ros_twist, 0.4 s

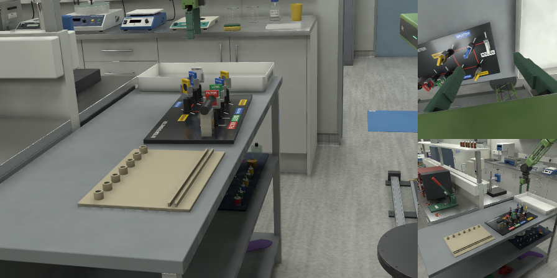R 893 10 245, -1 0 -100, -6 -100 0, 104. Base. Camera 586 2044 546, 13 -94 -32, -99 -12 -6

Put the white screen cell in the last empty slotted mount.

finished: true
